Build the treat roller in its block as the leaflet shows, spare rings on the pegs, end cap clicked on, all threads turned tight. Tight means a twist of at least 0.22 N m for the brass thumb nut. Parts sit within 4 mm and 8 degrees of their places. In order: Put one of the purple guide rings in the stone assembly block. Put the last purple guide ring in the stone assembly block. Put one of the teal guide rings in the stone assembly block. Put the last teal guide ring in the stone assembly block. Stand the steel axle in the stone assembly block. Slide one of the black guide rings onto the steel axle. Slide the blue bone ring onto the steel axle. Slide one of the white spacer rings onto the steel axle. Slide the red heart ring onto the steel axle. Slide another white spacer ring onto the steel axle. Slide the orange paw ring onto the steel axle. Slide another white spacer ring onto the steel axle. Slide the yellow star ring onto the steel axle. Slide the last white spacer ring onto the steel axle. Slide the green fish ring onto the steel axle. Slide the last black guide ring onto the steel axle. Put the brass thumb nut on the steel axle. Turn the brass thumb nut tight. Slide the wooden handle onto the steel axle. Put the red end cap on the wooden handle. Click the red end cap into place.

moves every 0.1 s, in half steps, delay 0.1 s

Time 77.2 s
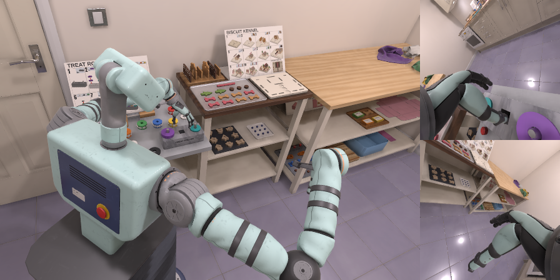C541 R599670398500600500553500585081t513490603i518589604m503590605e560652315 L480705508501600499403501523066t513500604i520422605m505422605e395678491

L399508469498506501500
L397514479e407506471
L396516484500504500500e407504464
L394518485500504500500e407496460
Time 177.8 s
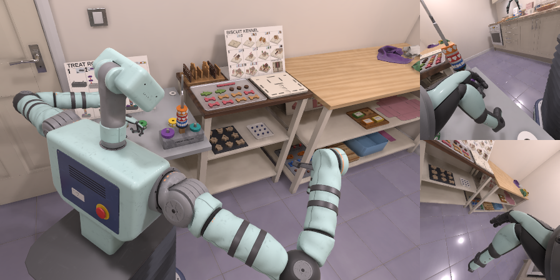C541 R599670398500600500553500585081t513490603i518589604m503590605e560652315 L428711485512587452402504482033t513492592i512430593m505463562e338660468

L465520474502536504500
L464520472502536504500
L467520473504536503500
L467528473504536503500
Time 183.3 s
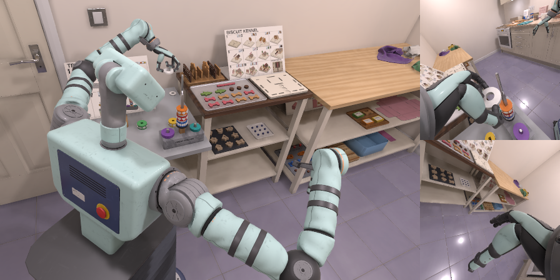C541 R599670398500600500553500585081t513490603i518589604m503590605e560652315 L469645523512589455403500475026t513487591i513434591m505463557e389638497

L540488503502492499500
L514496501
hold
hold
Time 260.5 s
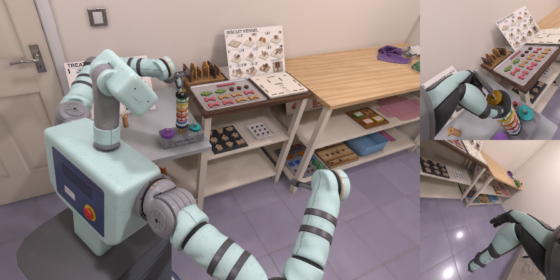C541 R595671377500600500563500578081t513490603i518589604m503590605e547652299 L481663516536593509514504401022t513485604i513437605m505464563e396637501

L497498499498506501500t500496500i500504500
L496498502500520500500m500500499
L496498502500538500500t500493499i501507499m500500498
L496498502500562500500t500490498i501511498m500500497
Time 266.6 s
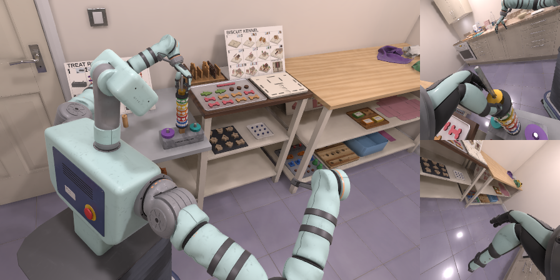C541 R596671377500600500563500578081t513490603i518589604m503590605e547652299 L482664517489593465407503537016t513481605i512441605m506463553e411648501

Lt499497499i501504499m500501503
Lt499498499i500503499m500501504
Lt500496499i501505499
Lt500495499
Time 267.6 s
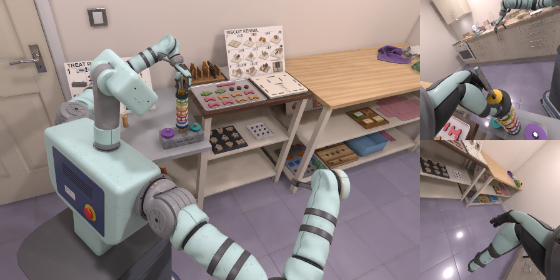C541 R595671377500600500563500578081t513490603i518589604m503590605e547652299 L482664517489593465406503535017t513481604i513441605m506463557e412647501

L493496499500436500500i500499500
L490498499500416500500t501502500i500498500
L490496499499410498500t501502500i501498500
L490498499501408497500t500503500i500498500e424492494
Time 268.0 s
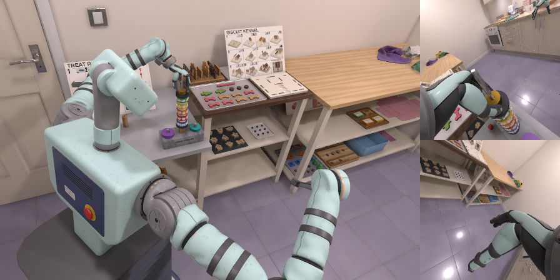C541 R595670377500600500563500578081t513490603i518589604m503590605e547652299 L481664517508593464401502483020t512483604i513438606m506464558e396650501

L492498498502408499500t500504500i500495500m500500502e442480493
L494498494500410500500i500496500m500500503
L496498493500410500500m500500504
L497496495500408500500
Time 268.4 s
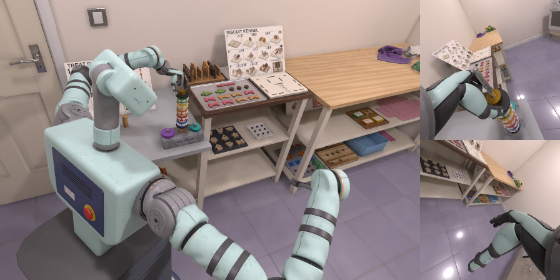C541 R595670377500600500563500578081t513490603i518589604m503590605e547652299 L481664516528593478435502424025t512487604i513434606m506464560e382646500

L495496496499408498500t500501500
L497496495501410497500
L498496496502426499500
L498494496503448501500
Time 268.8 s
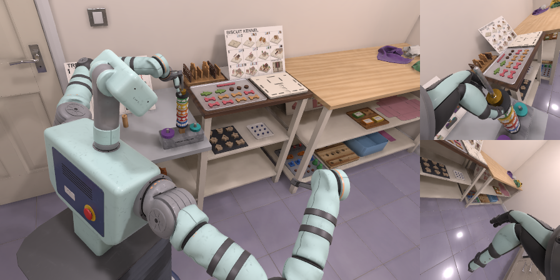C541 R595671377500600500563500578081t513490603i518589604m503590605e547652299 L481664516537593501496503400026t512487604i513434606m506464562e388638501

L497496499501472502500
L497496499500490500500
hold
hold
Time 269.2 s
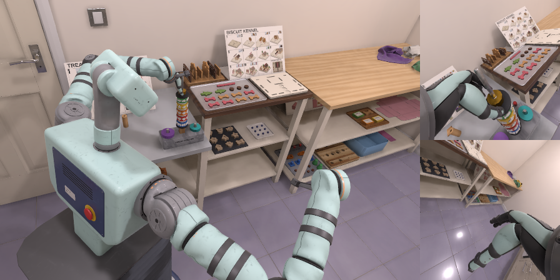C541 R595671377500600500563500578081t513490603i518589604m503590605e547652299 L481663516536593509514504401026t512487604i513434606m506464562e395634501

L497498499t500497500i500503500
Lt500495500i500505500
L497498499498502501500i500505500
L497498499498506501500t500495500i500506500
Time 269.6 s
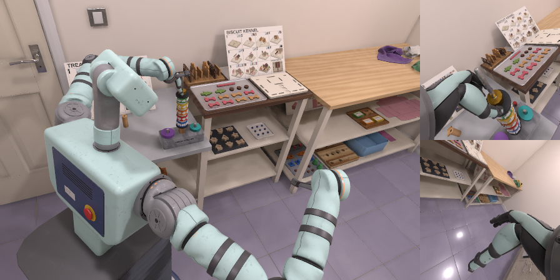C541 R595671377500600500563500578081t513490603i518589604m503590605e547652299 L481663516536593508514504401022t512485604i513437606m506464562e395634501

L496498500500520500500t500499500i500502500
L496498502499538498500t500496500i500505499
L497500504497562499500t501493499i501508498m500500498
L496498505500582500500t501494499i501507499m500500497
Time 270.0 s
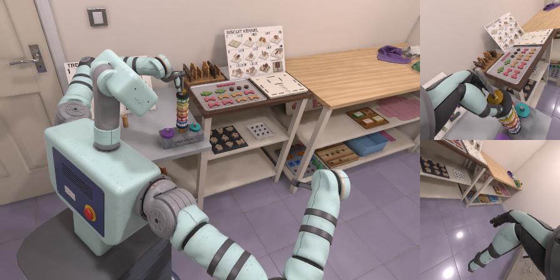C541 R595671377500600500563500578081t513490603i518589604m503590605e547652299 L481664516536593499492502400018t513482605i513440605m506464562e391637501

L497498506502590499500t500494499i501507499
L498496505501592497500t499493499i501507499m500500497
L500496504499592498500t499492498i501508498m500500497e503540501
L503496505499592498500t499491498i501509498
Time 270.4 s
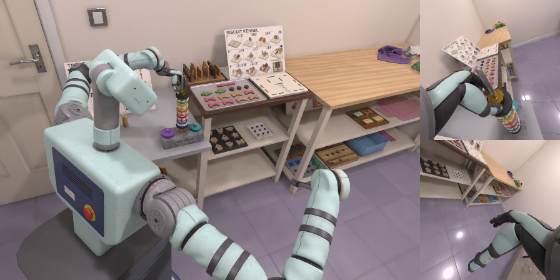C541 R595670377500600500563500578081t513490603i518589604m503590605e547652299 L481664517528593477432503427016t514481605i513441605m506464558e381643500

L504496503499592498500t500493498i501508498m500500497
L503496501502592499500t499492498i501509498
L504496500502592499500m500500497
L504496498500590500500t499489498i501511498
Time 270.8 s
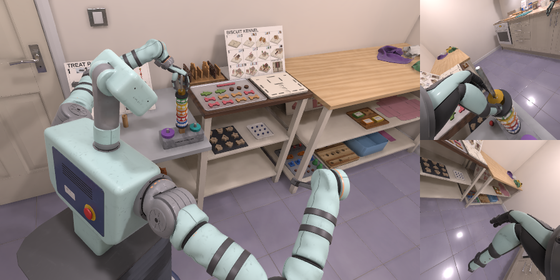C541 R595670378500600500563500578081t513490603i518589604m503590605e547652299 L481664517507593464401503488016t513481604i513442605m506464555e391650501

L503496496500574500500t500489498m500499498
L503496496502552499500
L499496498502528499500t500490498i502509498
L496496497t499494499i501506499m500499500
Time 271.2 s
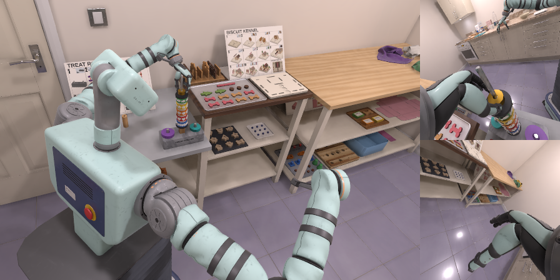C541 R596671377500600500563500578081t513490603i518589604m503590605e547652299 L482664517490593464407504536016t513481604i512442605m506463553e410647501

Lt499497499i501504499m500500501
Lm500500503
Li501503499
L497496499500490500500t500498500i500501500m500500501
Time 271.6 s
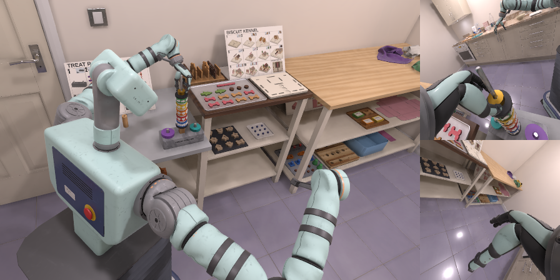C541 R595670377500600500563500578081t513490603i518589604m503590605e547652299 L482664517489593465407504537017t512482604i513441605m506463554e411647501

L496496500500472500500t500499500i500500501m500500498
L493498499500450500500t501501500i500499500
L490498499500430500500t501502500i500499500
L490498499500418500500t501502500i500498499
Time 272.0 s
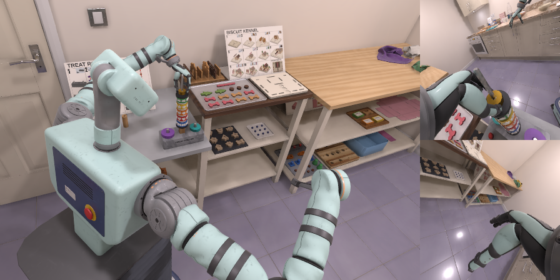C541 R596671377500600500563500578081t513490603i518589604m503590605e547652299 L482664517499593463401503510019t512483604i513439606m506463553e403649501

L490498499500414500500t501503500i500498500
L492498498500412500500t500505500i500494499m500500503
L494498497499412498500t500504500i500495500m500500505e451476493
L495498496499414498500
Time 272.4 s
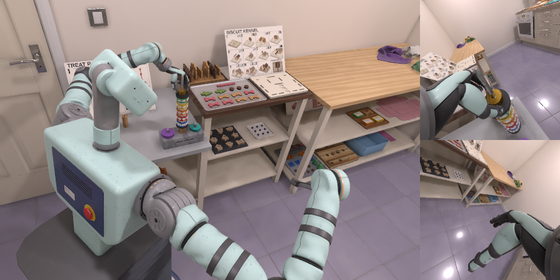C541 R595670377500600500563500578081t513490603i518589604m503590605e547652299 L481664517521593471415502447025t513486604i513435605m506463554e385647500

L495498496500414500500i500499500m500500505
L497496495500412500500m500500504
L497496495500412500500i500501500m500501504
L497496495500422500500
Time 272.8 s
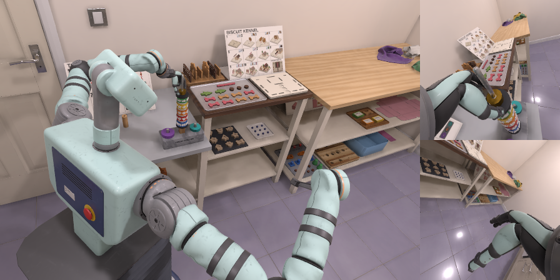C541 R595670377500600500563500578081t513490603i518589604m503590605e547652299 L481664517535593489466502406027t513488604i513433605m506463560e383640500

L498496496500440500500
L499496498500462500500
L497496499501482502500
hold
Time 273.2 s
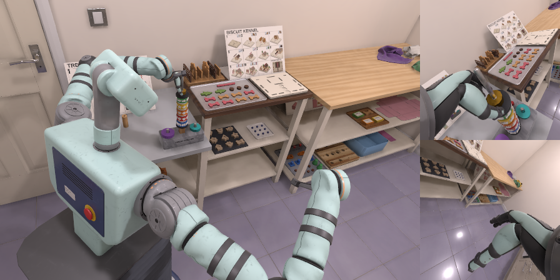C541 R596671377500600500563500578081t513490603i518589604m503590605e547652299 L481664517537593504504503400027t513488604i513434605m506464562e391635501

L497498499500500500500
L497498499
hold
Lt500495500i500505500
hold
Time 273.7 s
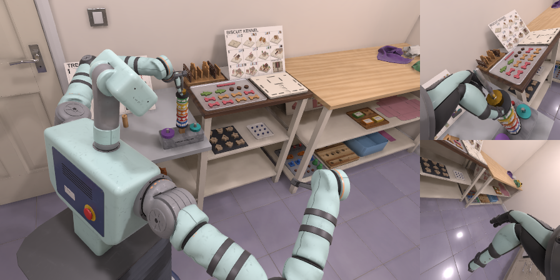C541 R595671377500600500563500578081t513490603i518589604m503590605e547652299 L481664517536593504504503400027t513488604i513434605m506464562e392635501

L497498499500502500500t500495500i500505500
Lt500496500i500504500
L496496500500510500500t500496500
L496496502500526500500t500498500i501504500
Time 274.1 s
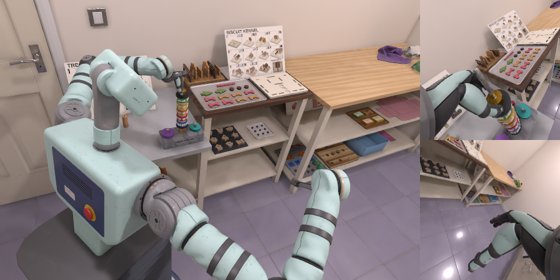C541 R595671377500600500563500578081t513490603i518589604m503590605e547652299 L481664517536593504502503400019t513483604i513439605m506464562e392635501

L496498502499548498500t500496499i501506499m500500498
L499498503499570498500t500496499m500500497
L498498505500584500500t500494499i500506499
L498498505500586500500t500494499m500500497
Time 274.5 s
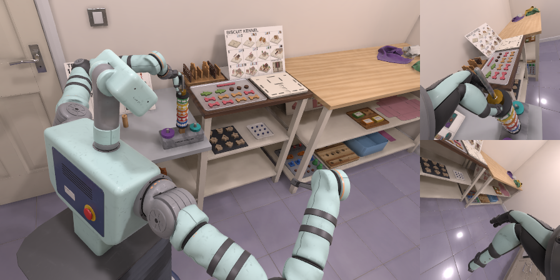C541 R595670377500600500563500578081t513490603i518589604m503590605e547652299 L481664517534593488461502408017t513482604i513441605m506464560e385639500

L502498504499588498500t500493499i501507499m500500497
L503496505499588498500t500492498i502508498e523540505
L504496503499588498500i502509498m500500497
L503498501499588498500t500489498i501511497
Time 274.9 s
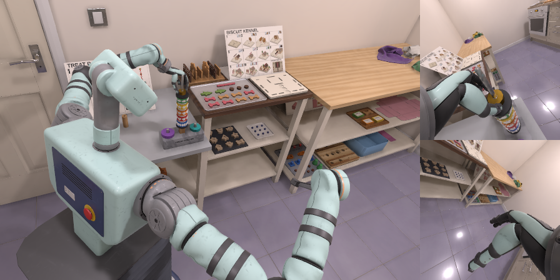C541 R595671377500600500563500578081t513490603i518589604m503590605e547652299 L481664517519593469413502451016t514481604i513441605m506464557e384646500

L504496498502588499500m500500497
L503496496502588499500
L503496496502578499500
L503496496500560500500
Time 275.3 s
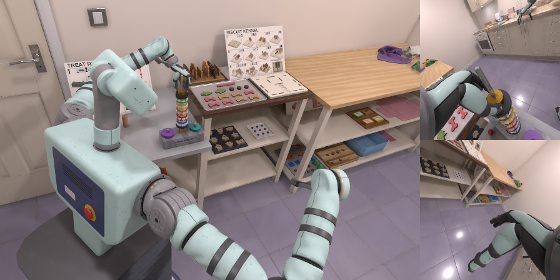C541 R595670378500600500563500578081t513490603i518589604m503590605e547652299 L482664517497593463401503514016t514481604i512442605m506464554e400649502

L501496497500538500500m500499499
L498496496503516501500t499491498i502509498
Lt498495499i501505499
Lm500500501
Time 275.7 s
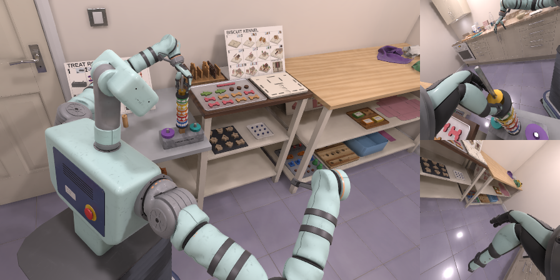C541 R596671377500600500563500578081t513490603i518589604m503590605e547652299 L482664517489593465407502537016t514481604i512442605m506463553e411646501

Lt499494499i501506499
L497498499500490500500t500497500i501503500
L496498500500472500500t501500500i500501500m500500499
L493496499500450500500t501501500i500499500
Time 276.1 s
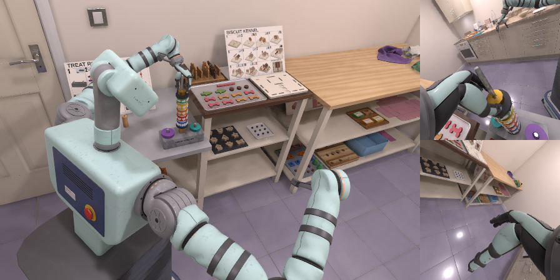C541 R596671377500600500563500578081t513490603i518589604m503590605e547652299 L482664517490593465405502531017t513481604i513441605m506463554e410647501

L491498500499428498500t501502500i500499500
L490498499499416498500t501502500i500498500
L490496499502414499500t501502500i500498500
L492496498502414499500t500504500i500495500m500500504
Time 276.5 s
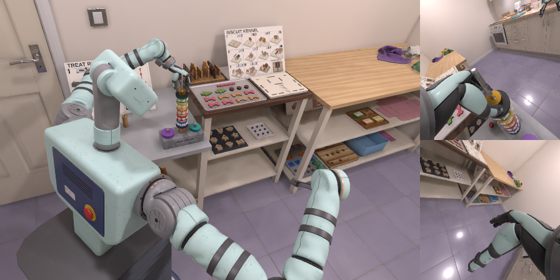C541 R595670377500600500563500578081t513490603i518589604m503590605e547652299 L481664517510593465403502477021t513484605i513439605m506463553e393649501

L495498496499412498500m500501506
L495498496499412498500m500500507
L495496496501414497500m500500505e496474497
L494498494499412498500m500500504
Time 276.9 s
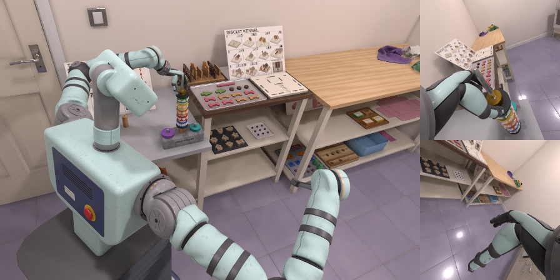C541 R595671377500600500563500578081t513490603i518589604m503590605e547652299 L481664517529593479437503422026t513487605i513434605m506464559e381642499

L494498494500412500500
L498496496502422499500
L499494498502438499500
L499496498500460500500
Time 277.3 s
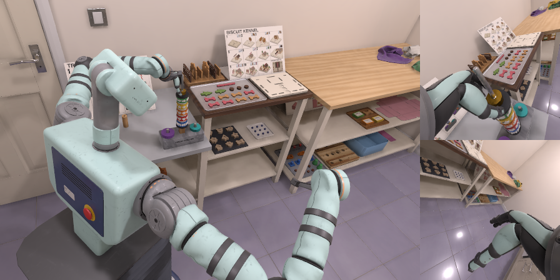C541 R595671377500600500563500578081t513490603i518589604m503590605e547652299 L481664516537593501493503400026t513488605i513434605m506464562e388636500

hold
hold
hold
hold
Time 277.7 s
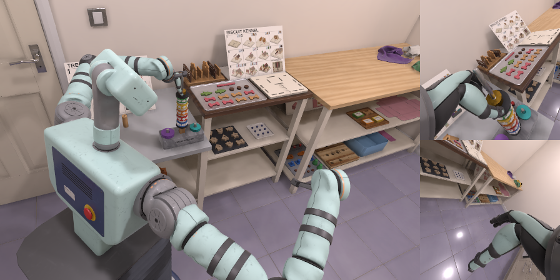C541 R595671377500600500563500578081t513490603i518589604m503590605e547652299 L481664517537593505505503400026t513488605i513434605m506464562e392634501

L497498499
hold
L497500499
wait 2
L497496499
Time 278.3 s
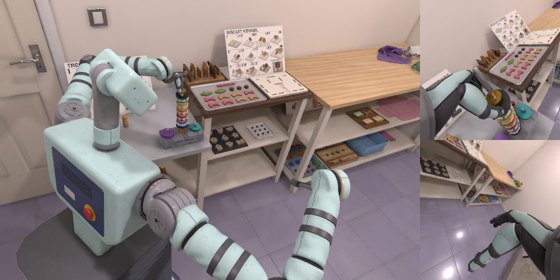C541 R595671377500600500563500578081t513490603i518589604m503590605e547652299 L481664517537593505505503400026t513488605i513434605m506464562e392635501

Lt500497500i500503500
Lt500495500i500505500
Li500505500
Lt499495500i500505500
L497498499500504500500t499500500i500501500
L497498499500518500500t500496499i501505499
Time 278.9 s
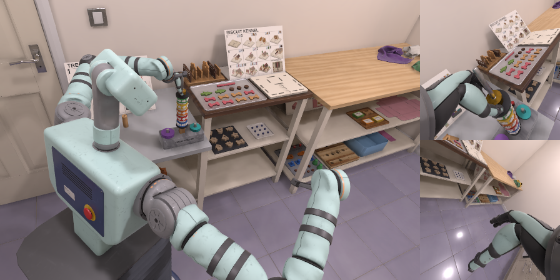C541 R595671377500600500563500578081t513490603i518589604m503590605e547652299 L481664517537593505505503400020t513483605i513438606m506464562e392634501

L496496502500536500500t501492498i501509498m500500498
L497498504500560500500t501490498i501511498m500500497
L497498504500578500500
L497498504499586498500t499490498i501510498m500500497
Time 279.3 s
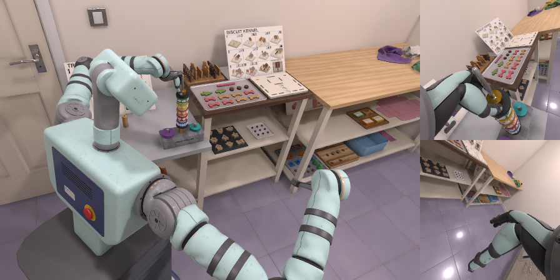C541 R595671377500600500563500578081t513490603i518589604m503590605e547652299 L482664517536593495478503403016t514481604i513441605m506464560e386638500

L498498505499588498500m500500497
L500496504499588498500t499489498i502510498
L502498504499588498500m500500497
L504498503499588498500
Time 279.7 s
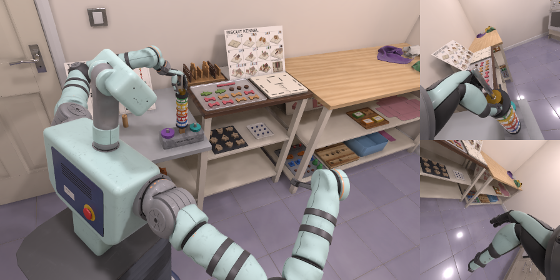C541 R595670377500600500563500578081t513490603i518589604m503590605e547652299 L481664517525593473423502436016t513481604i512442605m506464557e382643500

L503498501502588499500
L504496498502590499500m500499498
L503496496500586500500
L503496496500570500500
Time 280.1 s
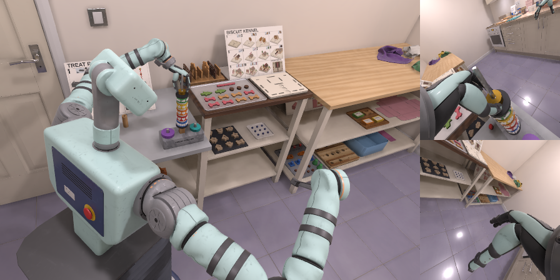C541 R595670378500600500563500578081t513490603i518589604m503590605e547652299 L482664517504593463400503498016t513481604i513441605m506464555e396648501

L500496496502550499500
L498496496502528499500
hold
hold
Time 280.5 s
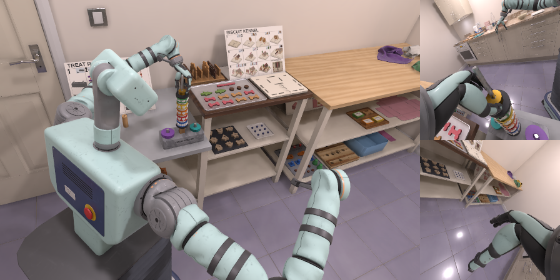C541 R596671378500600500563500578081t513490603i518589604m503590605e547652299 L482664517490593464407504537016t513481604i513441605m506463553e410646501

hold
L495496498500480500500t500493498i501508498
L495496498500458500500t500498500i500503500
L493496499500438500500t501500500i500499500
